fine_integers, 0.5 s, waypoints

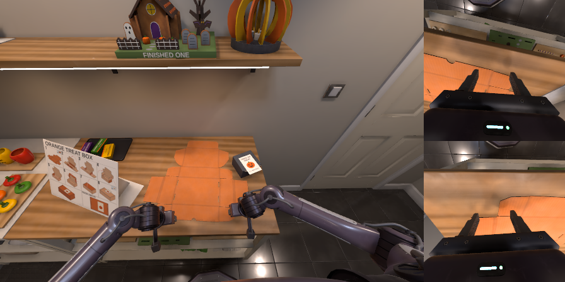R 389 -164 44, 26 5 -96, 0 100 5, 70. L 391 161 45, 26 -5 -97, 0 100 -5, 70. Base. Head -7 46. Camera 135 -10 785, 69 -8 -72, -12 -99 0
38944,-16373,4356,76,28763,795,7035,39073,16071,4498,-86,28807,-702,7033,0,0,0,-1217,7996

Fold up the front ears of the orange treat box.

39775,-13437,3601,1283,28754,252,5635,41974,14877,3729,1220,28776,-488,5633,-24,53,1,-1216,7996
